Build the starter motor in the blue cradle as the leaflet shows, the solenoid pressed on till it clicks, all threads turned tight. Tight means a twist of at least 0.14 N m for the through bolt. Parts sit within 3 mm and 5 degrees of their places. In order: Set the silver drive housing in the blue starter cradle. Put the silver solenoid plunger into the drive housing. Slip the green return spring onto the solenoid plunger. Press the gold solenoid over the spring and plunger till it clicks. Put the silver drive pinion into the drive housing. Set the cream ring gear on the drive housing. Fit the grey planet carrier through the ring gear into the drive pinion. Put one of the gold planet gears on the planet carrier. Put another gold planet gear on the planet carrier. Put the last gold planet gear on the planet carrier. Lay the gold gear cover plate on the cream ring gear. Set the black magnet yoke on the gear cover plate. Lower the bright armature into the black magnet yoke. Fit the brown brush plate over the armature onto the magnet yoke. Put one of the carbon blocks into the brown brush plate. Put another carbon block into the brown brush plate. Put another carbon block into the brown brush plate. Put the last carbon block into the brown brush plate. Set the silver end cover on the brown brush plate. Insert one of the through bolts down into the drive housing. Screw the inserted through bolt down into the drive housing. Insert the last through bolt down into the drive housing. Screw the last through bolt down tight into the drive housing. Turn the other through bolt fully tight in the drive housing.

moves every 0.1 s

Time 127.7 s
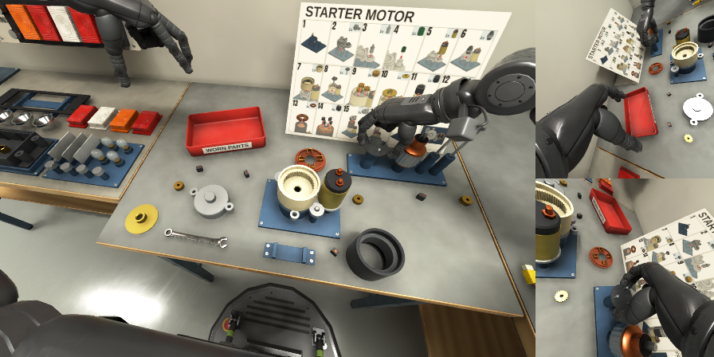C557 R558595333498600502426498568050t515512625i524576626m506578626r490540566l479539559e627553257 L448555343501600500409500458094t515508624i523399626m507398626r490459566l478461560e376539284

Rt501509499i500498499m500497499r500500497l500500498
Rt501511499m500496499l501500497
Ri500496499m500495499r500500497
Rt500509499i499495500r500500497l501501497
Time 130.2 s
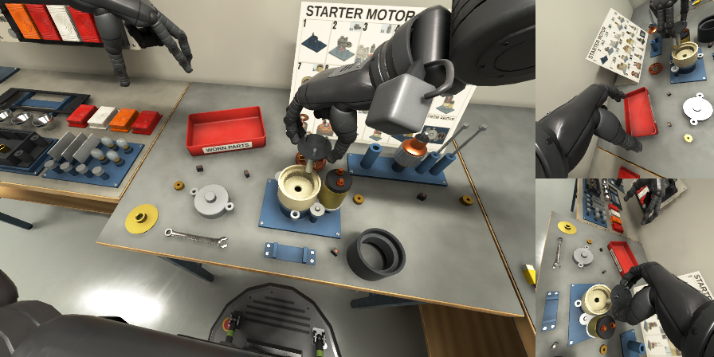C557 R515565307499600502427498568047t515514624i524576625m506577625r490542556l478542551e609529275 L448554342501600500409501458094t515508624i523399626m507398626r490459566l478461560e377538284

R491512493
R499509497
R501503499
hold
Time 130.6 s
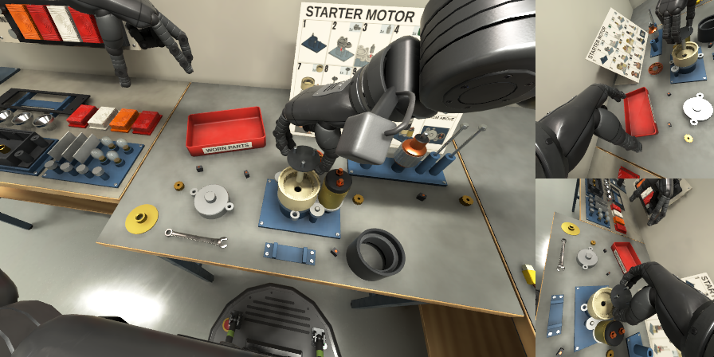C557 R511569305499600502427498569047t515514624i524576625m506577625r490542556l478542551e608530277 L448555343501600500409500458094t515508624i523399626m507398626r490459566l478461560e377539284

hold
R500504499501498500500
R500509499502497499500
R501515499
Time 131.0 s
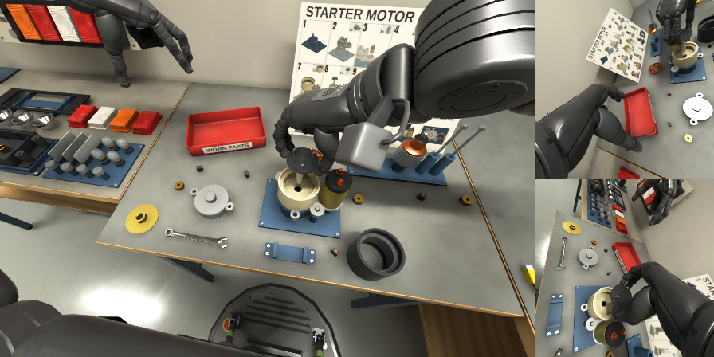C557 R511571305499600503426498567047t515514624i524576625m506577625r490542556l478542551e608531277 L448555343501600500409501458094t515508624i523399626m507398626r490459566l478461560e377539284

R501517499
R501516499
R501512499
R501513498
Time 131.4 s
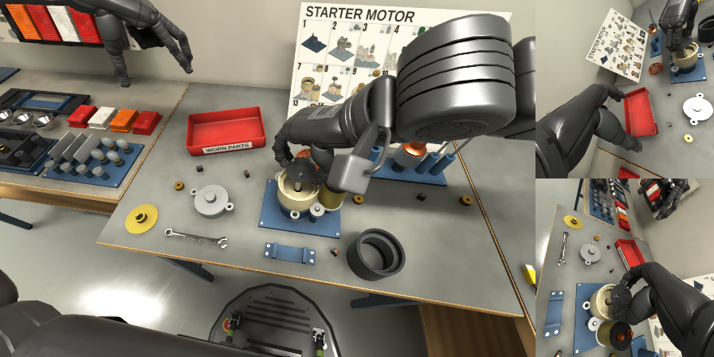C557 R511578305500600503425498566047t515514624i524576625m506577625r490542556l478542551e608535278 L448555343501600500409500458094t515508624i523399626m507398626r490459566l478461560e377539284

R501516498
R501515499
R501511499
R501505499
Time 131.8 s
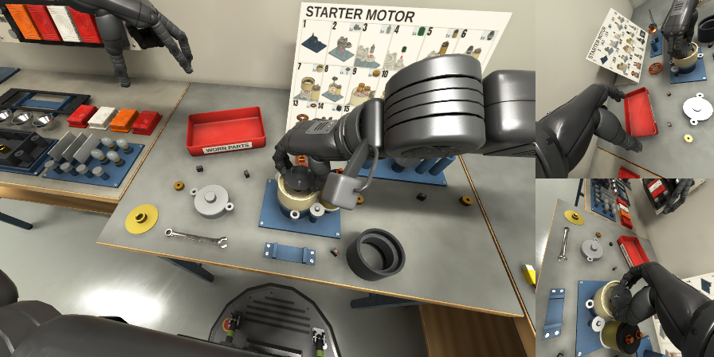C557 R511584305500600503425497567047t515514624i524576625m506577625r490542556l478542551e609538279 L448555342501600500409501458094t515508624i523399626m507398626r490459566l478461560e377539284

hold
hold
R500499499t501507499i499497499m500496499
Rt500502500i500499500m500499500
Rt500499500i500501500m500501500
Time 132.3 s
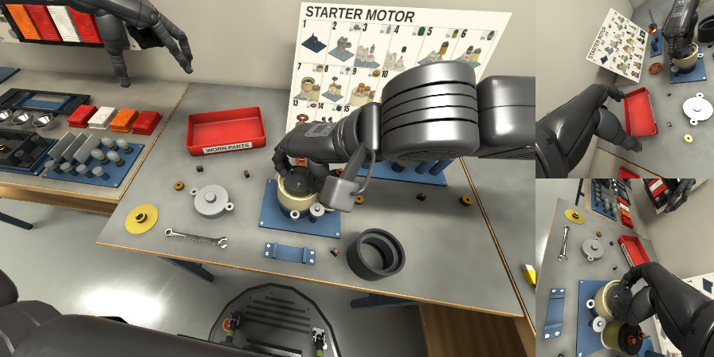C557 R511585305500600503425497566048t515514624i524577625m506577625r490542556l478542551e609539279 L448555342501600500409501458094t515508624i523399626m507398626r490459566l478461560e377539284

Rt500499500i500501500m500502500
Rt500498500i500502500m500502500
Rt500496500i500506500m500506500r500499502l500499501
Ri500507500m500506500r500497503l500500503
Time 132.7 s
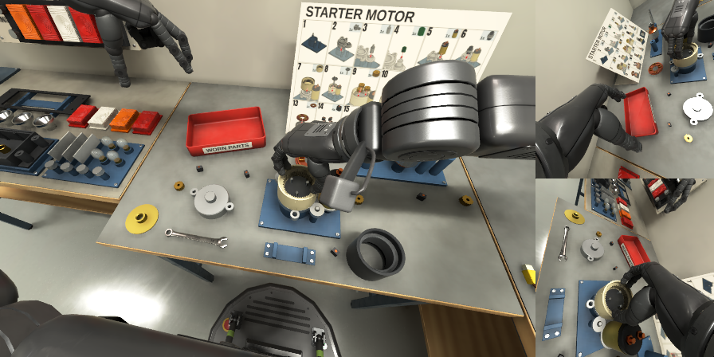C557 R511585306500600503425497567055t515511624i524581625m506581625r490542557l478541552e609539279 L448555343501600500409501458094t515508624i523399626m507398626r490459566l478461560e377539284

Ri500505500r500499506l500499503
Rr500499504l501498506
Rr500500503
R501498498r500500502l500500503
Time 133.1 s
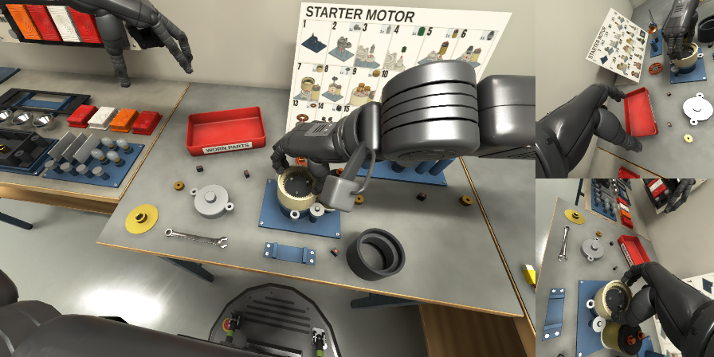C557 R511585305500600503425498567060t515509624i524584625m506584625r490540562l479539557e608539279 L448555343501600500409501458094t515508624i523399626m507398626r490459566l478461560e377539284

R501493498r500500502l500500502
R501489499r500500502
R501491499r500500502
Rr500500502
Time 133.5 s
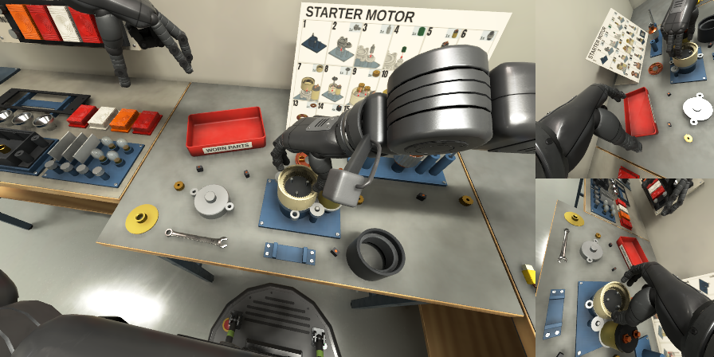C557 R511582305500600503425498567060t515509624i524584625m506584625r490540565l478539559e609537279 L448555343501600500409501458094t515508624i523399626m507398626r490459566l478461560e377539284

R501498499r500500502l501500501
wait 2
Ri500501500m500499500
Rt500495501i498507501m499488496
Rt500488501i495514501m499471481
Rt500482499i493518499m499464463
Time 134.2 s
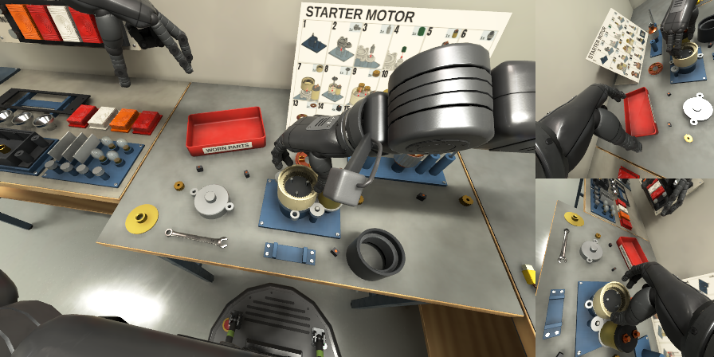C557 R511582305500600503425497567062t515506625i523588626m506577623r490540566l479539560e609537279 L448555343501600500409501458094t515508624i523399626m507398626r490459566l478461560e377539284

Rt500484498i493514498m500473460
Rm501487471
Rm501496485
Rm501499492
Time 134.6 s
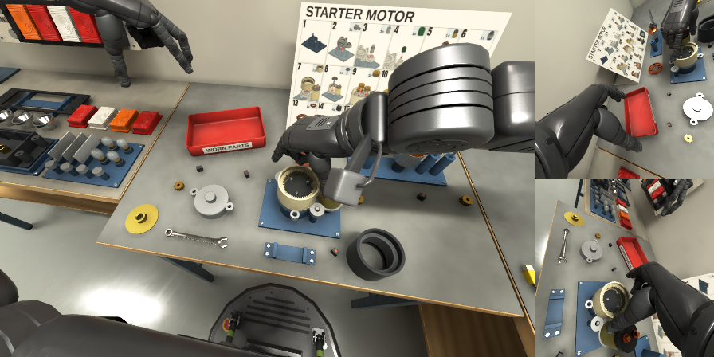C557 R511582305500600503425497567070t515488623i515604624m506544579r490540566l479539560e609537279 L448555343501600500409501458094t515508624i523399626m507398626r490459566l478461560e377539284

hold
hold
R501499499500503500500t500507502i500497501e500496500
R503500500500507500500t500512501i500492501e499495500
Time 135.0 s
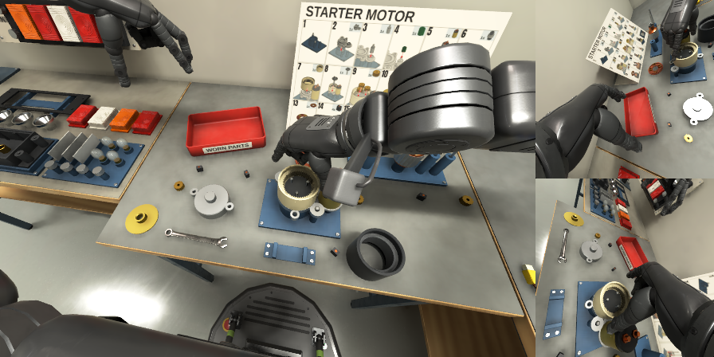C557 R511581305500600503426498568070t515489623i515603625m506544574r490540566l479539560e608536279 L448554342501600500409501458094t515508624i523399626m507398626r490459566l478461560e377539284

R504500500500512500500t500515501i500488501
R505500500499515500500t500511500i500489500
R506501500499517500500t500510500i500490500
R506501501499518500500t500512500i500489500
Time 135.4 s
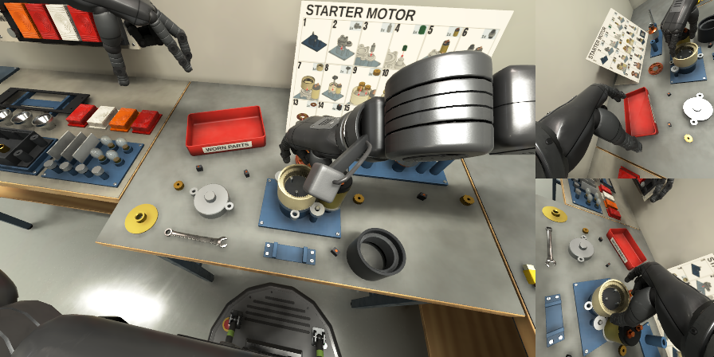C557 R513582306500600502441498581047t515505625i515589626m506544574r490540566l479539560e607534279 L448554342501600500409501458094t515508624i523399626m507398626r490459566l478461560e377539284

R506501501499519500500t500512500i500489500
R506501500499518500500t500510500i500490500
R506500500499517500500t500509500i500489500e491491504
R505500500499515500500t500509500i500488500e492492504
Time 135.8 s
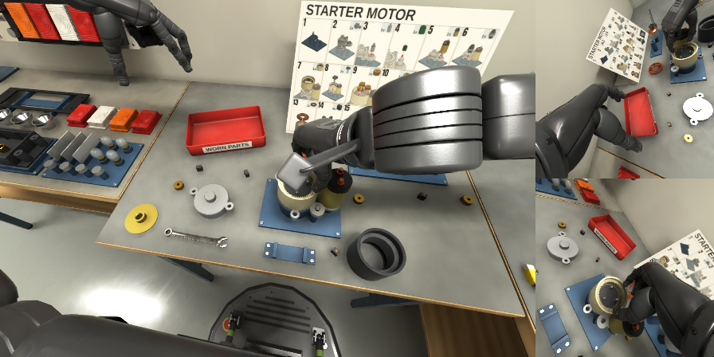C557 R515582306500600500464500593027t515518625i515576626m506543574r490540566l479539560e604532281 L448554342501600500409500458094t515508624i523399626m507398626r490459566l478461560e377538284

R503500500500510500500t500509500i500487500e494494503
R502500499500506500500t500510500i500488500
Rt500510500i500493500
R501499499t500503499i500495499
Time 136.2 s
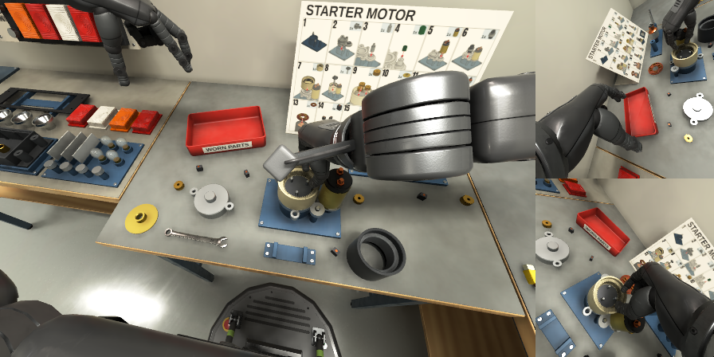C557 R516583306500600500474500596008t515529625i515562626m506543574r490540566l479539560e602530282 L448554342501600500409501458094t515508624i523399626m507398626r490459566l478461560e377539284

R501499499500500500500t500507498i501491497m500500497r500500498l500500498
Rt500501500i500499500m499500500r499500500l500499500
Rt500505499i500497499m500500499r500500499l500500499
Rt501506499i501496499m500500497r500500497l500500498
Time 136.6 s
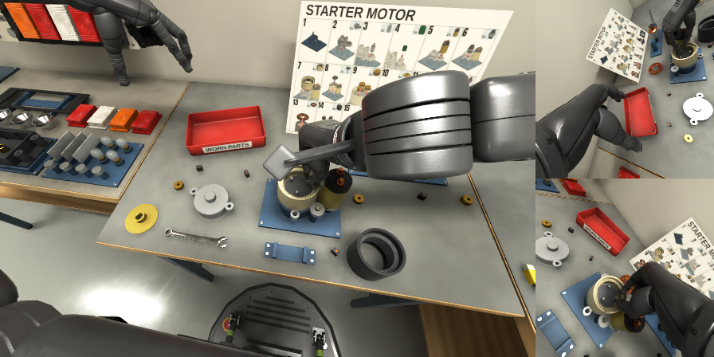C557 R516583306500600500474500596002t515533624i516557625m506543573r490540565l479539559e602530282 L448554342501600500409500458094t515508624i523399626m507398626r490459566l478461560e377539284

Rt500500501i500503500m500500501r500500501l500500501
Rt500498501l500500501
Rm500500502r500500502
Ri499502501m500500501
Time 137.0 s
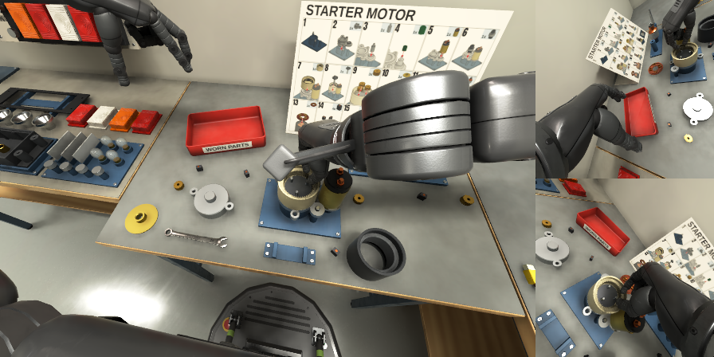C557 R516583306500600500474500596003t515534624i516560625m506543574r490540566l479539560e602530282 L448554342501600500409501458094t515508624i523399626m507398626r490459566l478461560e377539284

hold
hold
R501505499
R501510500
R501514500
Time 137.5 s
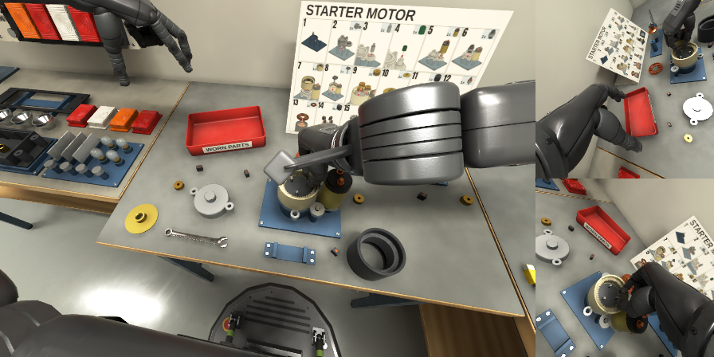C557 R516586307500600500474500596003t515534624i516560626m506543574r490540566l479539559e602531282 L448554342501600500409501458094t515508624i523399626m507398626r490459566l478461560e377539284

R501513500
R501510499500497500500
R500505500500494500500
R501502501500489500500i500501500
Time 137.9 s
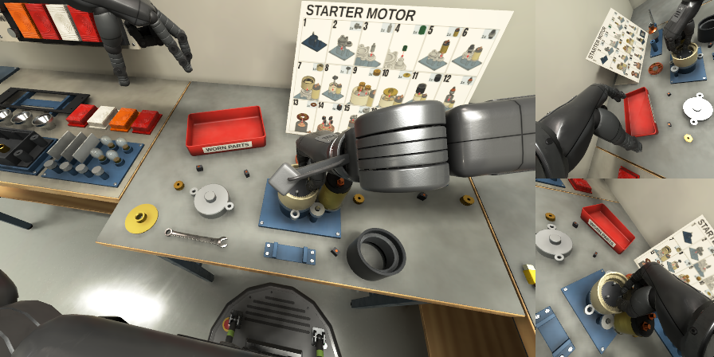C557 R516589307500600500468501595003t515534624i516560625m506543574r490540566l479539559e603535283 L448554342501600500409501458094t515508624i523399626m507398626r490459566l478461560e377539284

R500500502501484500500
R500499502501483500500
R500499501500484501500
R501499500500489501500t499500500
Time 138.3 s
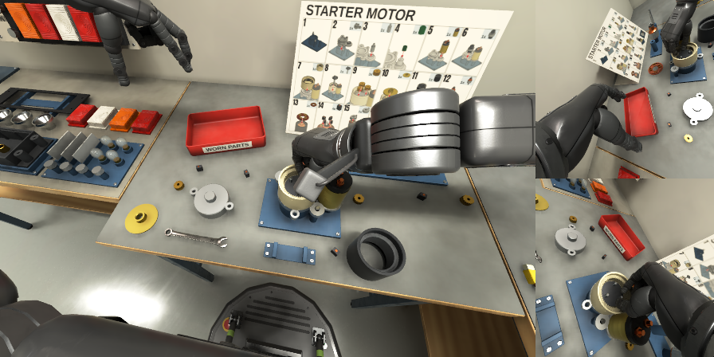C557 R515590308500600500447500585003t516533624i516559625m506543574r490540566l479539559e607538280 L448554342501600500409501458094t515508624i523399626m507398626r490459566l478461560e377539284

R501497499500494500500
R501491499t498499500e502491497
R501484499500499500500
R501482499t498499500
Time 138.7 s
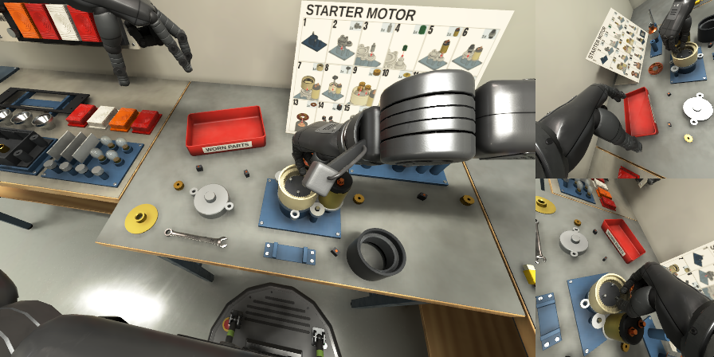C557 R516586308500600500444500583004t515533624i516560625m506543574r490540566l479539559e608535278 L448554342501600500409501458094t515508624i523399626m507398626r490459566l478461560e377539284

R501484498
R501490499t501500500
R500495499t501500500
hold
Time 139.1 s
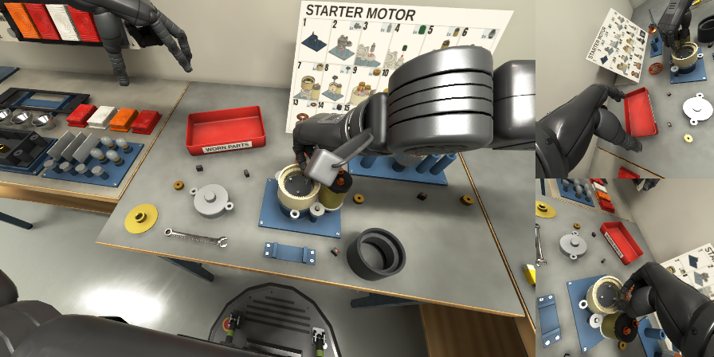C557 R515582308500600500444500583004t515533624i516560625m506543574r490540566l479539559e608533278 L448554342501600500409501458094t515508624i523399626m507398626r490459566l478461560e377539284

hold
hold
R501499498500503500500
R501500498500505500500
R501500498500507500500
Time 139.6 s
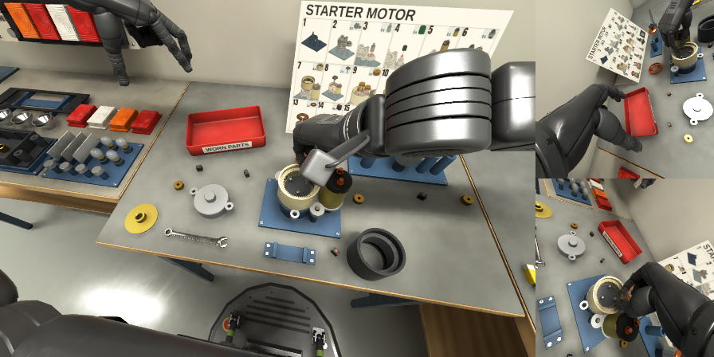C557 R515582308500600500448501586004t515533624i516560625m506543574r490540566l479539559e608533278 L448554342501600500409501458094t515508624i523399626m507398626r490459566l478461560e377539284

R500500498501508500500
R500500498501507500500
R500500497500505500500
hold
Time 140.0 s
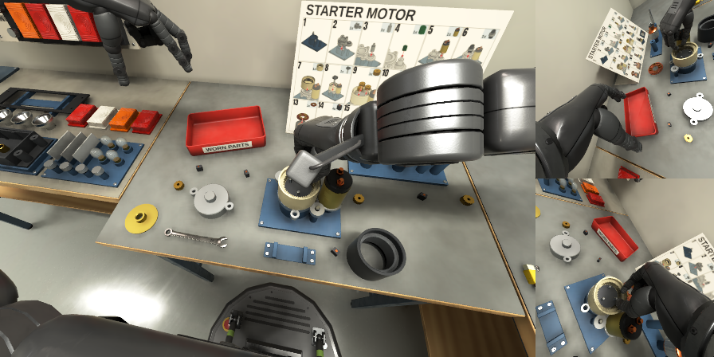C557 R515583307500600500456500590004t515533624i516560625m506543574r490540566l479539559e606532280 L448554342501600500409501458094t515508624i523399626m507398626r490459566l478461560e377539284

hold
R501499499
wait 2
R501504499
R501510499
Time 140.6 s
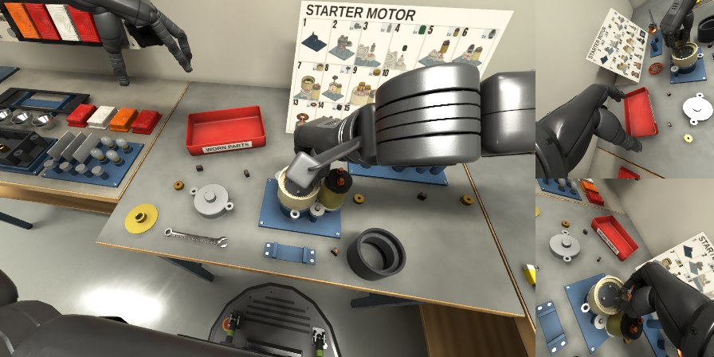C557 R515584307500600500456500590004t515533624i516560625m506543574r490540566l479539559e606532280 L448554342501600500409501458094t515508624i523399626m507398626r490459566l478461560e377538284

R501513499
R501512500
R501509499500502500500
R501507499500504500500
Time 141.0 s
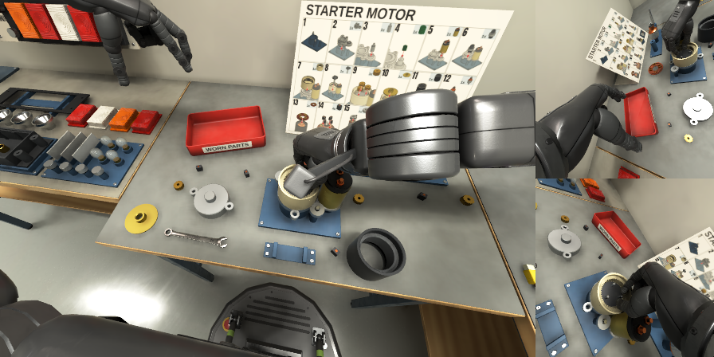C557 R515589307500600500458500591004t515533624i516560625m506543574r490540566l479539559e605535281 L448554342501600500409500458094t515508624i523399626m507398626r490459566l478461560e377538284

R501503498500508500500
R501501497500512500500
R501499497500514500500e488492507
R502498497501513500500
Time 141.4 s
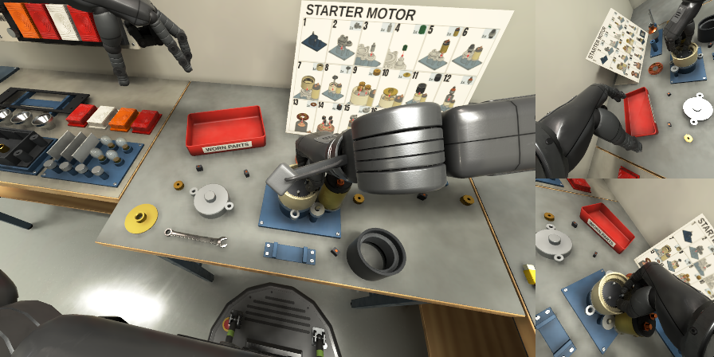C557 R516589307500600500473500596004t515533624i516560625m506543574r490540566l479539559e602534283 L448554342501600500409500458094t515508624i523399626m507398626r490459566l478461560e377538284

R501497498501509500500
R501496499500505500500
R501490499
R501485499
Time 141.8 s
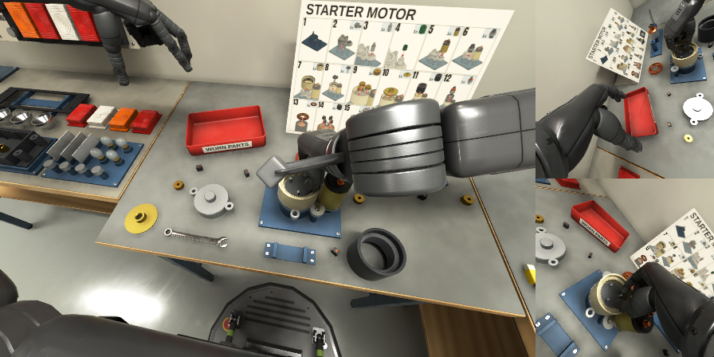C557 R516588306500600500480500598004t515533624i516560625m506543574r490540566l479539559e600532284 L448554342501600500409501458094t515508624i523399626m507398626r490459566l478461560e377538284

R501483499
R500485499
R500490499
hold
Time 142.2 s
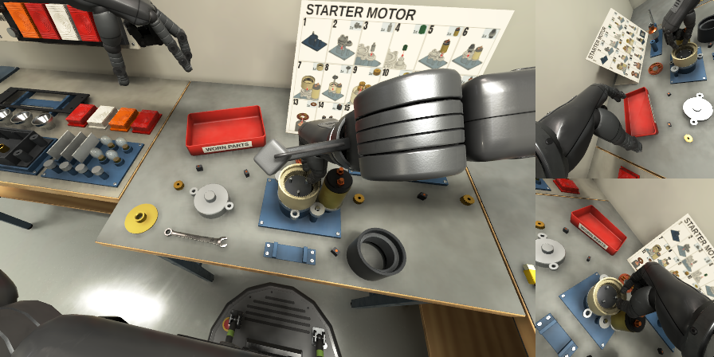C557 R516582306500600500479500598004t515533624i516560625m506543574r490540566l479539559e600529283 L448554342501600500409501458094t515508624i523399626m507398626r490459566l478461560e377538284

hold
hold
R503489499500498500500t500494500i499506500
R506478499500496500500t500489500i499511500
R515473500501492501500
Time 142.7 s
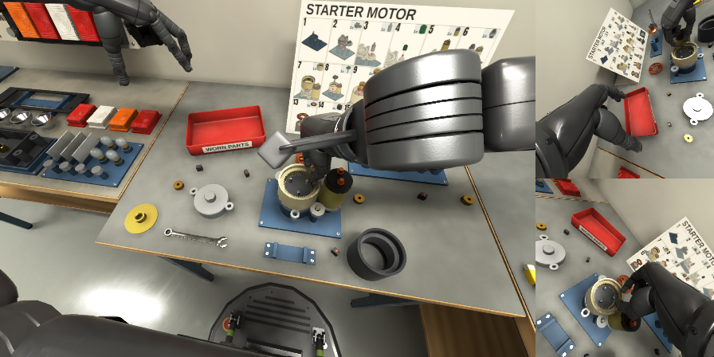C557 R516578306501600500477500597011t515529624i515564625m506543574r490540566l479539559e602527281 L448554342501600500409501458094t515508624i523399626m507398626r490459566l478461560e377538284

R526475500501488501500i500507500e534502470
R539484500501484501500e544512459
R547493501501482500500
R548503501501482500500
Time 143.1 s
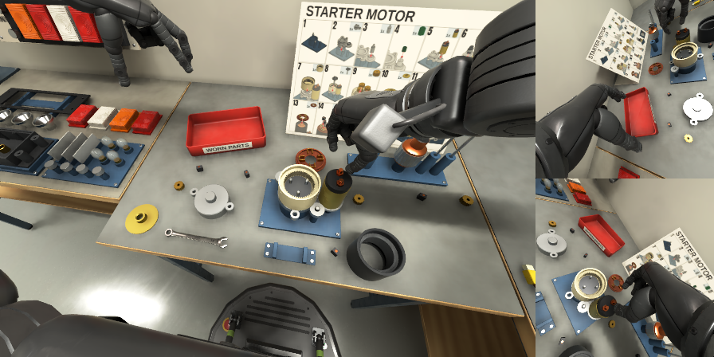C557 R530572308500600501457499590020t515522624i515571625m506543574r490540566l479539559e618532266 L448554342501600500409501458094t515508624i523399626m507398626r490459566l478461560e377539285

R544510502500482500500
R537521502500483500500
R530531501501485500500
R519542499501488500500
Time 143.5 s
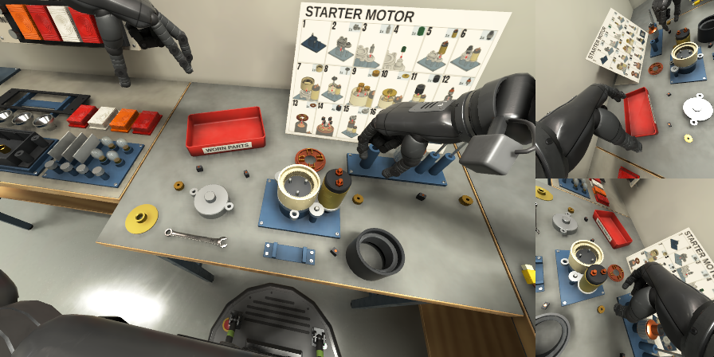C557 R544578309499600501439498580020t515522624i515571625m506543574r490540566l479539559e629544250 L448555343501600500409500458094t515508624i523399626m507398626r490459566l478461560e376539285

R510548499501491500500
R503549499500492500500
R501545499500494500500e501515498
R500534499501495500500e500510499
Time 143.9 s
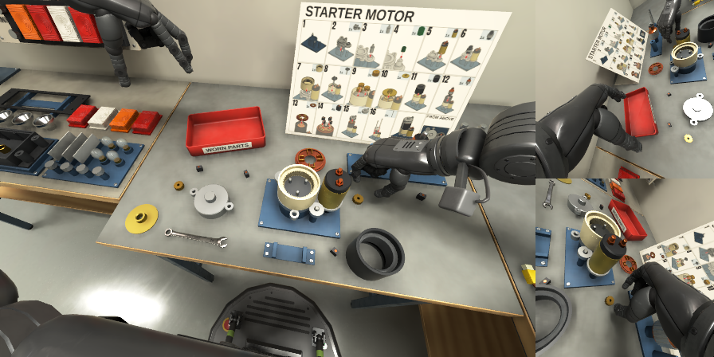C557 R548600309498600501429498570020t515522624i515571625m506543574r490540566l479539559e631553247 L448554343501600500409500458094t515508624i523399626m507398626r490459566l478461560e376539285

R500522499501497500500
R500510499
R500503499
hold
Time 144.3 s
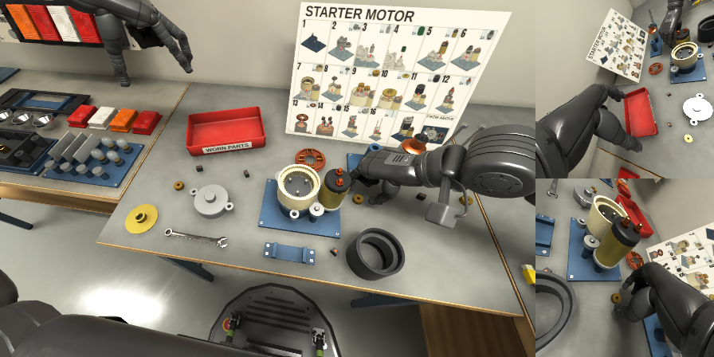C557 R548606309498600502427498568020t515522624i515571625m506543574r490540566l479539559e631555246 L448554343501600500409500458094t515508624i523399626m507398626r490459566l478461560e376539285

hold
R500506500
R500512500
R500514500
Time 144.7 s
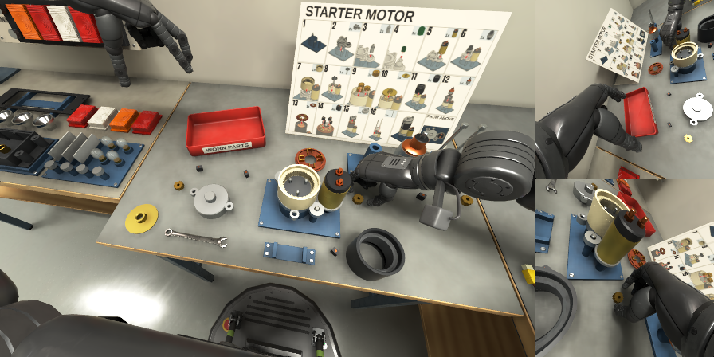C557 R548610309498600502427498568020t515522624i515571625m506543574r490540566l479539559e631556247 L448555343501600500409500458094t515508624i523399626m507398626r490459566l478461560e376539285

R500510500
R500505499
hold
hold
R500499499
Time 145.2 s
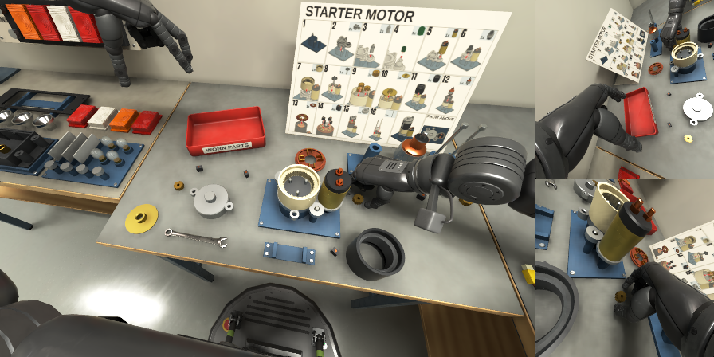C557 R548612309498600502427498568020t515522624i515571625m506543574r490540566l479539559e631557247 L448555343501600500409500458094t515508624i523399626m507398626r490459566l478461560e376539285

hold
Rt500505500i500496500
hold
Rt500505500i500496500
Rt500504500i500495500
Rt500504500
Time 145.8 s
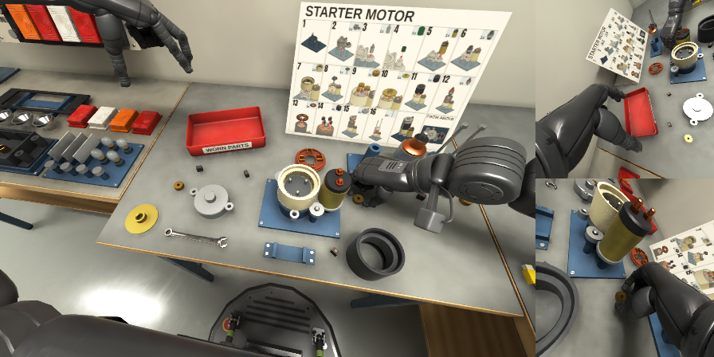C557 R548612309498600502427498568013t515527624i516567625m506543574r490540566l479539559e631557247 L448555343501600500409500458094t515508624i523399626m507398626r490459566l478461560e376539285

Rt500504500i500495500
Rt500504500i500495500
Rt500499500i500497500
Rt500504499i500496499m500500499
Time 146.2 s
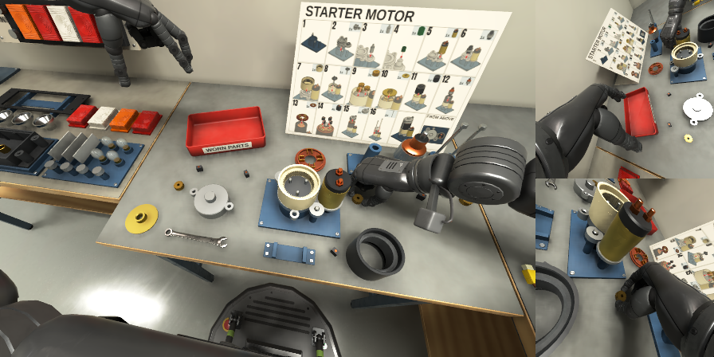C557 R548612309498600502427498568009t515529625i515563626m506543574r490540566l479539559e631557247 L448555343501600500409500458094t515508624i523399626m507398626r490459566l478461560e376539285

Rt500507498i501493498m500500497r500500497l500500497
Ri501494498l501500497
Rt501509498i501493498m500500497r500500497
Rm500500497r500500497l501501498
